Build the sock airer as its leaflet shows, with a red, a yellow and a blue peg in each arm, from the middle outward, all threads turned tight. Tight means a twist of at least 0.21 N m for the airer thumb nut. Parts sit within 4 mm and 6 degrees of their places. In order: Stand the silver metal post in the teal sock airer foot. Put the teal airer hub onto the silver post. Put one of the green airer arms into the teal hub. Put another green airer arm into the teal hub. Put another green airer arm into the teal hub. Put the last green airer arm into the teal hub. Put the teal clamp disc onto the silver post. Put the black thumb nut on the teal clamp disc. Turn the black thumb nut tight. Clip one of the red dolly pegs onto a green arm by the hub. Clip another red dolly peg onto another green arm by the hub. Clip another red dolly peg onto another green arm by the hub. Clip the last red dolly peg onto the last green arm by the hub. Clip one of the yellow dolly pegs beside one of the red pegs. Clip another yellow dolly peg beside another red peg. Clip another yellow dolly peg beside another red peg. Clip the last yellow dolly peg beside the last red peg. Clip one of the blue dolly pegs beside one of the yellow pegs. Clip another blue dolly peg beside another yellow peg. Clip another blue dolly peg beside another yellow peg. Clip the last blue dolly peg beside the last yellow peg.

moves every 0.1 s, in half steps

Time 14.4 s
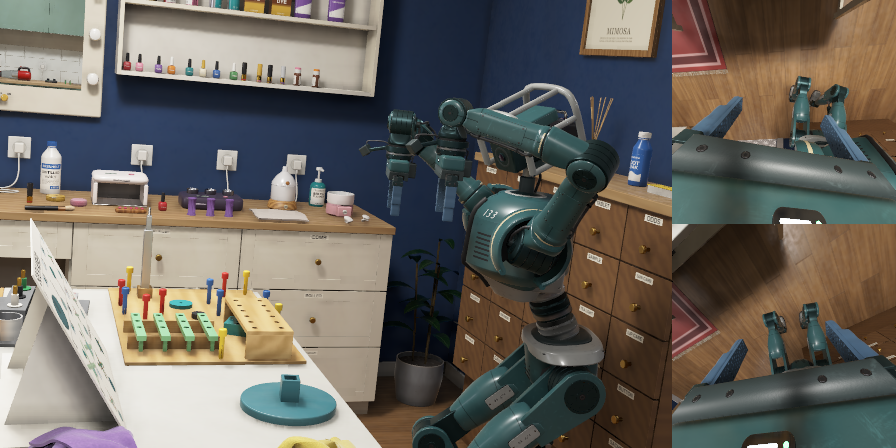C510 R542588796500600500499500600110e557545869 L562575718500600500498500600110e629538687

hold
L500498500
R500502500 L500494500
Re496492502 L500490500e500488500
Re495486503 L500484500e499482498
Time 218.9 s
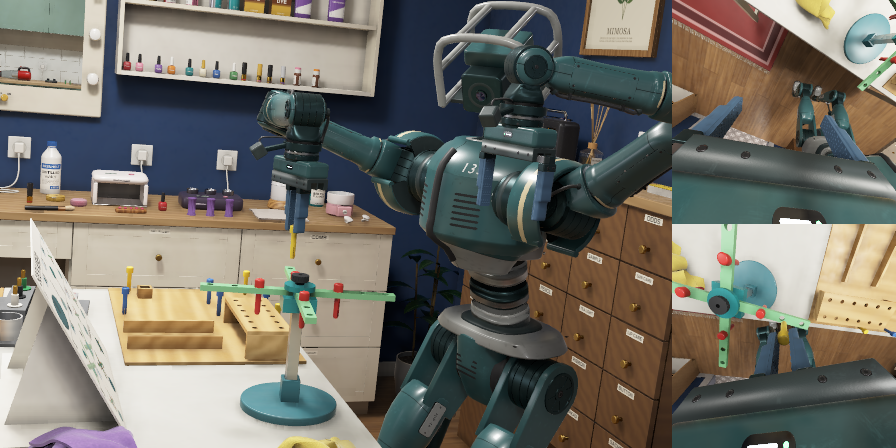C510 R487579650500600501438499578015e472530723 L569550583500600500446500584110e643506595

R504524495
R500514500
hold
R500500500
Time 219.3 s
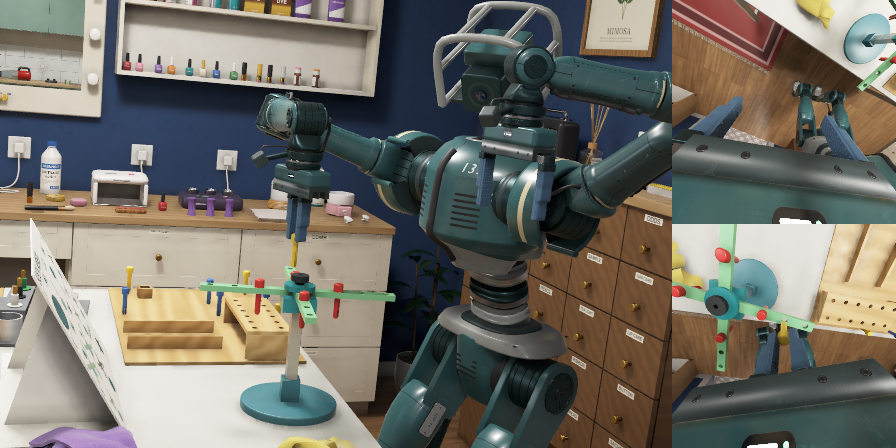C510 R488582649500600501438499578015e472531722 L569550583500600500446500584110e643506595

hold
R500502500
R500504500
R499508503
R499510503
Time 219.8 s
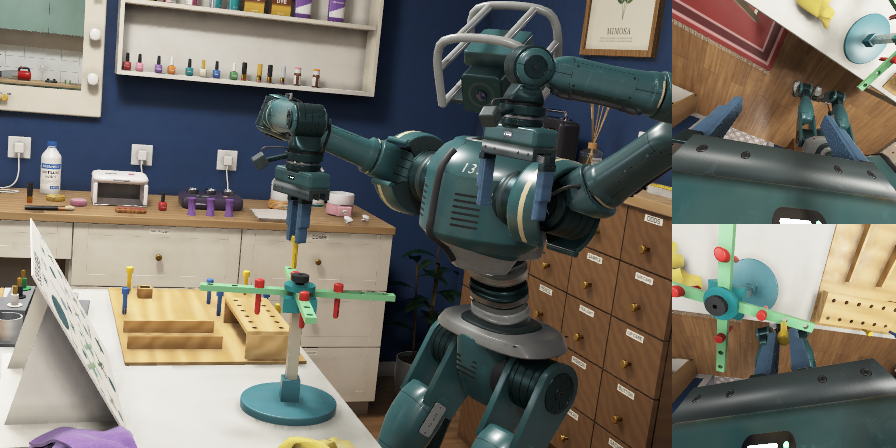C510 R488583649500600501438499578015e472531722 L569550583500600500446500584110e643506595

R498510501
R498512501
R498512501
R500510500
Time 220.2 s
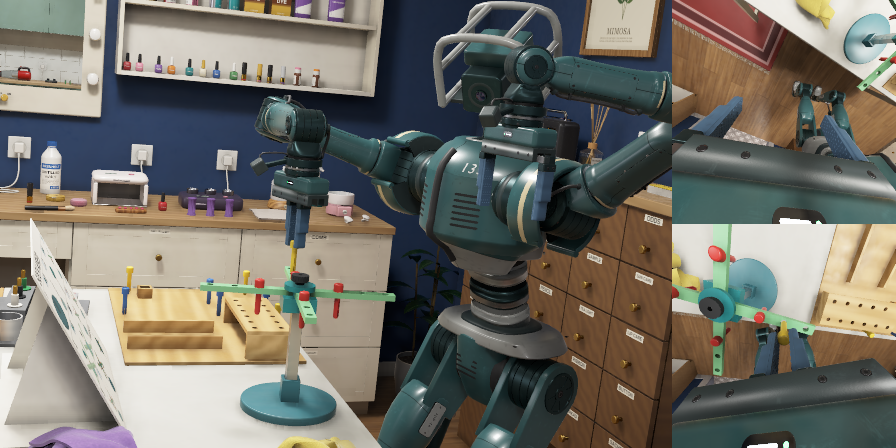C510 R488585650500600500438499578015e471533723 L569550583500600500446500584110e643506595

R500510500
R500510500
R500510500
R500512500
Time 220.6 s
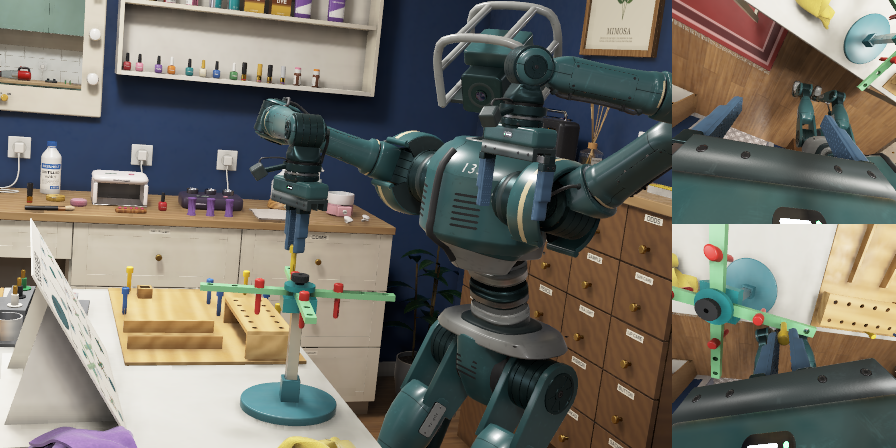C510 R488587650500600501438499578015e471534723 L569550583500600500446500584110e643506595

R500512500
R500510500
R500510500
R502510499
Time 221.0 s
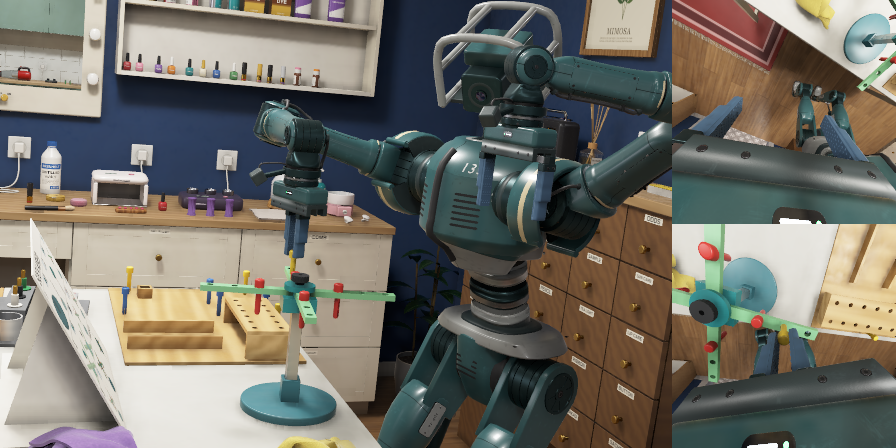C510 R488590650500600500438499578015e471535723 L569550583500600500446500584110e643506595

R502510499
R500510500
R500510500
R500510500
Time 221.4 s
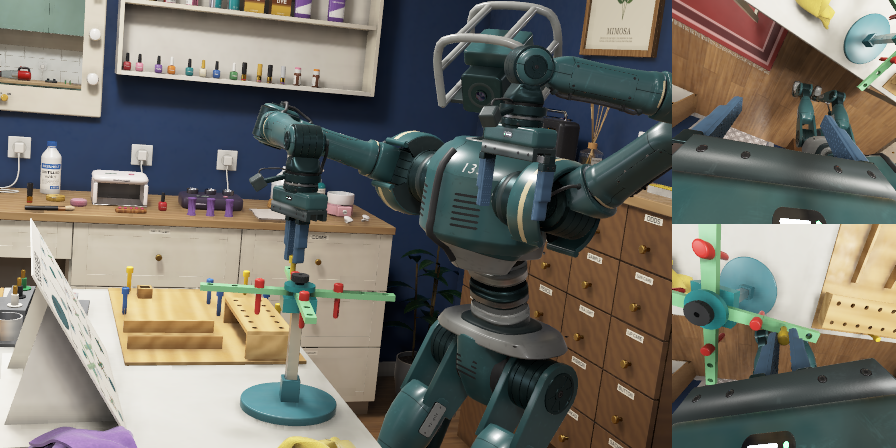C510 R488592650500600501438499578015e470536722 L569550583500600500446500584110e643506595

R500510500
R501512502
R501512502
R500510500e500498500
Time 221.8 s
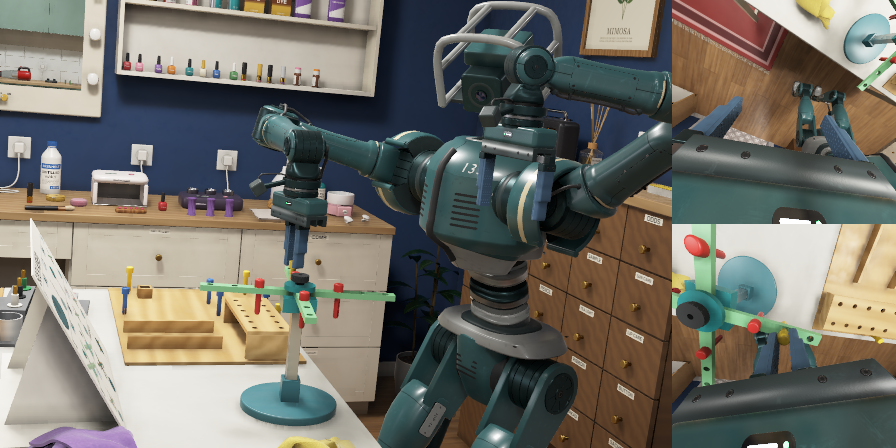C510 R488595650500600500438499578015e470537723 L569550583500600500446500584110e643506595

R500510500
R502510499
R502510499
hold
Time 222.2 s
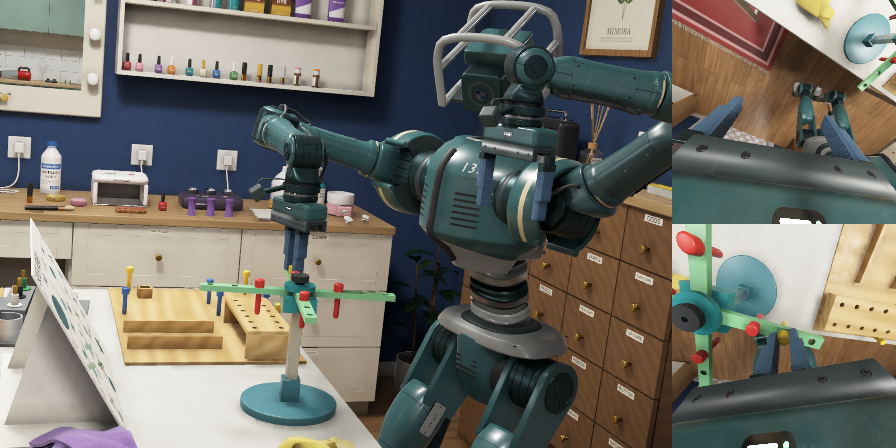C510 R488597650500600500438499578015e470537722 L569551583500600500446500584110e643506595

hold
hold
R500500500500500500513
hold
hold
